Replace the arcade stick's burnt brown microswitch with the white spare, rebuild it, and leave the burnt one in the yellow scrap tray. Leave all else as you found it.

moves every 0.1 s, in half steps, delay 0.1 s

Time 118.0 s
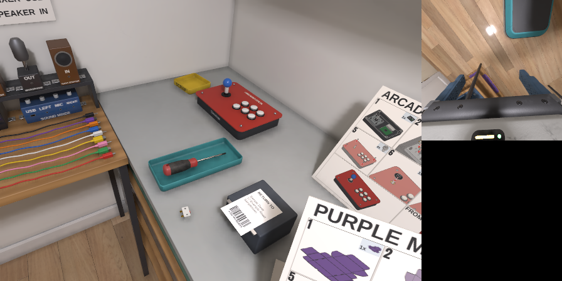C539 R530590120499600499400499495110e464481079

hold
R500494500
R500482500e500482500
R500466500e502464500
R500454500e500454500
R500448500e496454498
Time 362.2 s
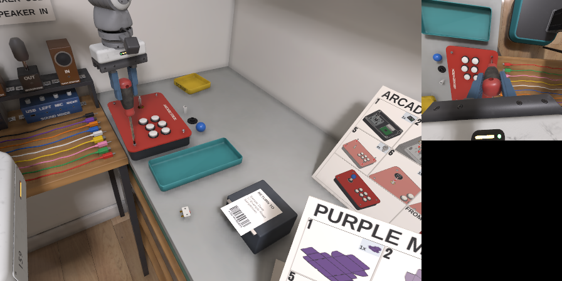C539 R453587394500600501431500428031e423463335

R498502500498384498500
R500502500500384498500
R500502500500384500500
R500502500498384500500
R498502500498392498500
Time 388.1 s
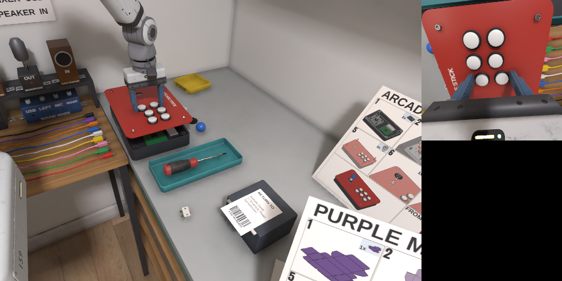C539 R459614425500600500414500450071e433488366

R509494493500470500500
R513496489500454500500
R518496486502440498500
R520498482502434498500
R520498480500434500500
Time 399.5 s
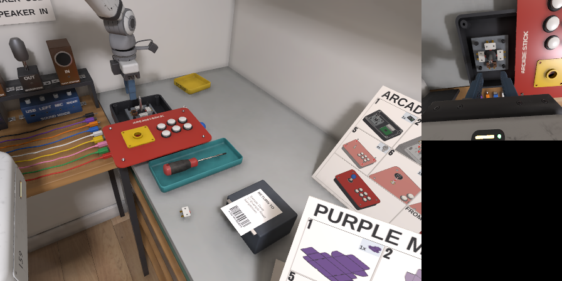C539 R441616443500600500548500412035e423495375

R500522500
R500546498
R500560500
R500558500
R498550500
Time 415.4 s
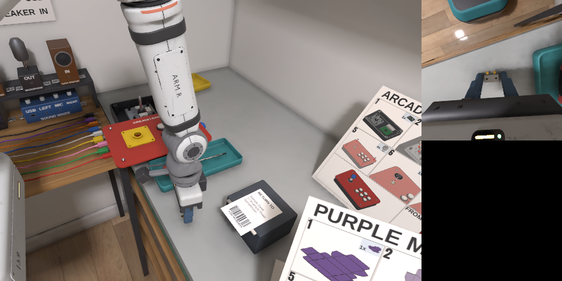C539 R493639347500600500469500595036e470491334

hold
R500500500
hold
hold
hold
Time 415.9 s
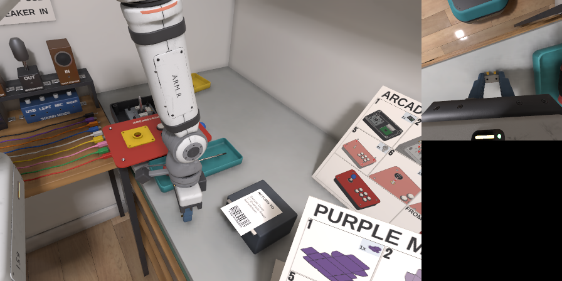C539 R493639346500600500469500595027e470491334

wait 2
R498472502
R495446509
R485438524500498500500
R475448543500496500500
R463462572500496500500
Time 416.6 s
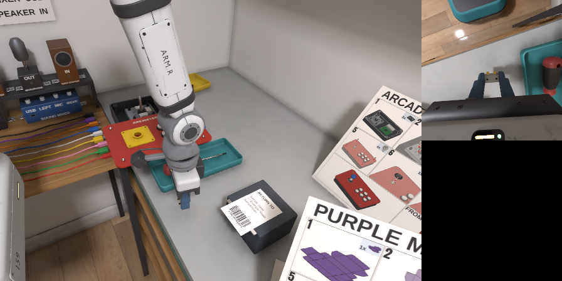C539 R490629350500600500468500595027e464484333

R451470595500496500500
R443474606500494500500
R441476610502494502500
R441478610502494502500
R441478608502494502500
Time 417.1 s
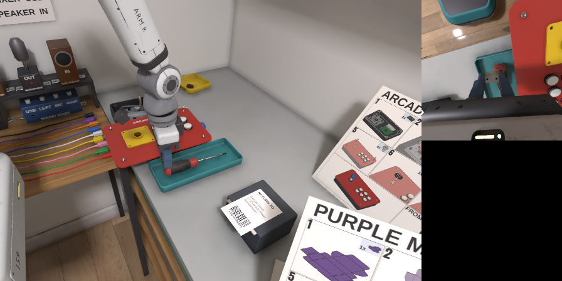C539 R478622373500600499464501593027e449480344

R441476608502494500500
R441476608502494500500
R441476608500494502500
R441478608500494502500
R443476610502494500500
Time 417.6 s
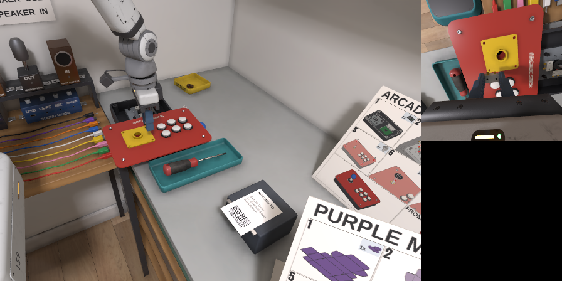C539 R461615405500600499458501591027e436481356

R443476608502494500500
R443476608502494500500
R444478604500494502500
R451484589500496502500
R462490570502496500500
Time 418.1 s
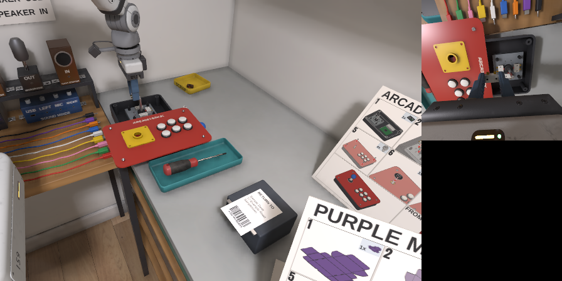C539 R446609434500600499454501589027e426487367

R477502544
R489512521
R497526510
R498532504
R498520502
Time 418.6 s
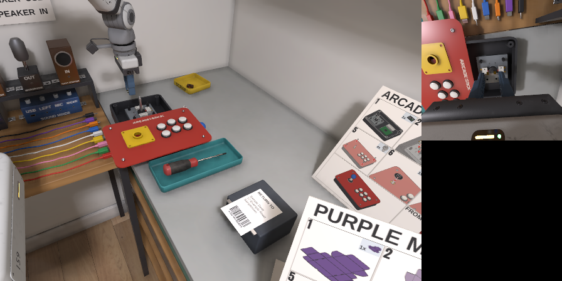C539 R442613443500600500452500588027e423493373

R500506500
hold
hold
R498518500
R498538500
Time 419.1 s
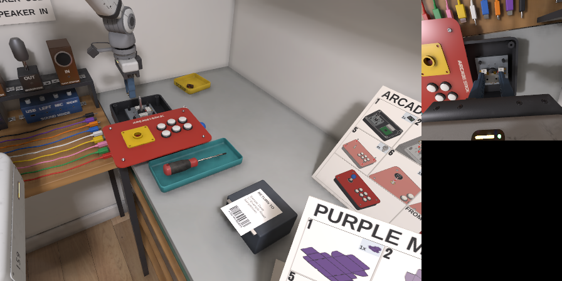C539 R442615443500600500452500588027e423495374

R498554502
R500558502
R500552500
R500542498
R500524498
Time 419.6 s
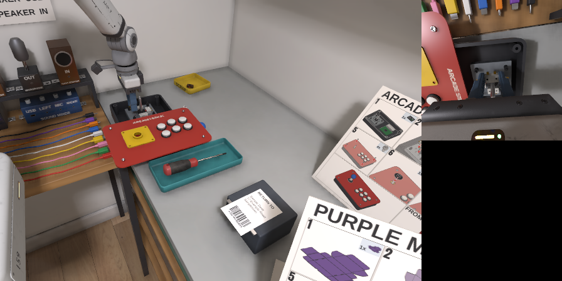C539 R441628443500600500452500588027e424502379

R500508500
hold
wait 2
R498502498500502500500
R498506500
R500508500
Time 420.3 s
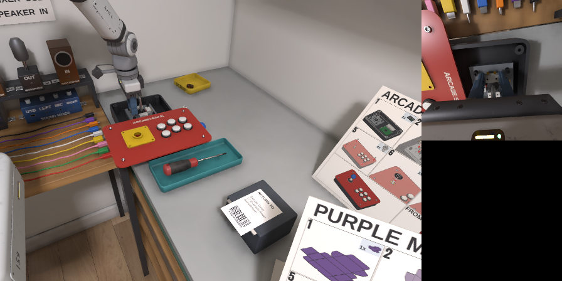C539 R441631443500600500453500588027e424504380

R500508500
R500508500
R500510500
R500514500
hold
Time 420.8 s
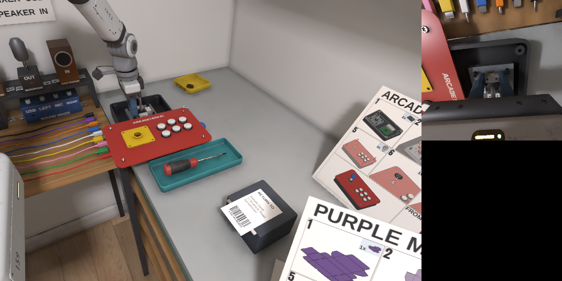C539 R441632443500600500453500588027e424505381

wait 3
R498500498
R498502500
hold
R498502500
hold
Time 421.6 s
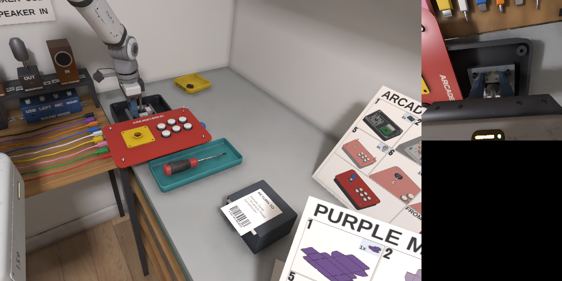C539 R441634443500600500453500588027e425506381

hold
R498504500500500500510
R498504500500500500508
hold
R500502500
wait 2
R500484500
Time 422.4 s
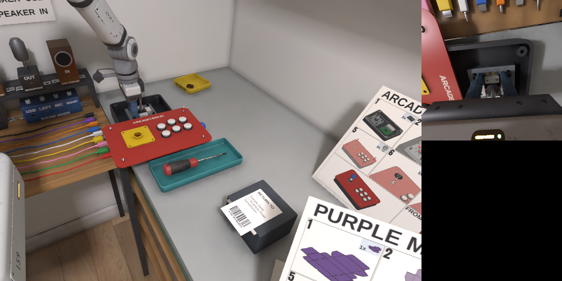C539 R441634443500600500453500588035e424507382

R500456500
R500426500500498500500
R500408498500494500500
R501418494500486500511
R503450488500476500500
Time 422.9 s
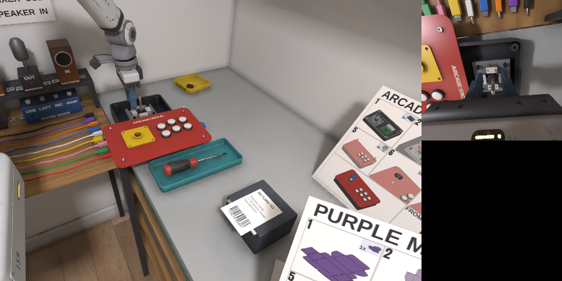C539 R441620443500600500451500587035e423498376

R506480483498460500500
R509496477498440500500
R510498469500422500500
R511500461500408500500
R513500459500400500500
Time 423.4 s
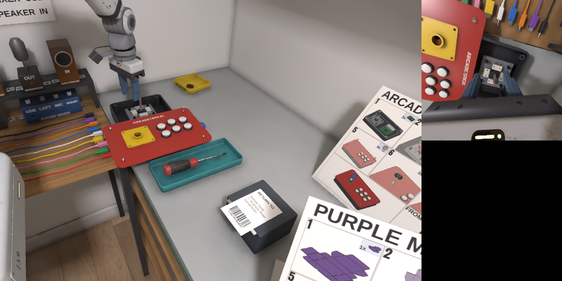C539 R443614437500600500418500557046e424491371

R513500459500396498500
R513500459500396498500
R513500457498396498500
R513500457498396500500
R513500459500396500500
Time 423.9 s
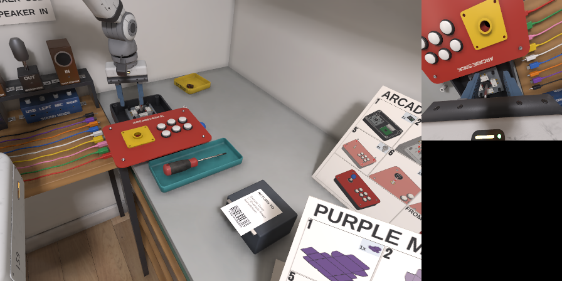C539 R446614426500600500406500466046e426486366

R513500459500398500500
R513500457500398498500
R513500459500396498500
R513500459500396498500
R513502461498402500500
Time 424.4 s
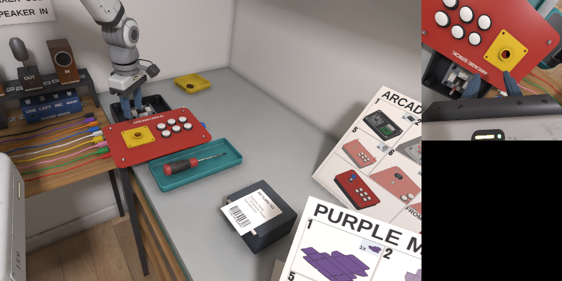C539 R450614415500600500475500403046e428482361

R510502465498414500500
R507504473500434500500
R504510482500456498500
R503522490500476498500
R500534496500488500500
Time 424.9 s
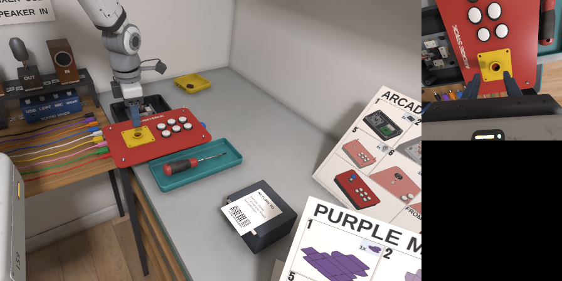C539 R452615407500600500543500410046e430480358

R500532498
R500516500
R500504500
hold
hold
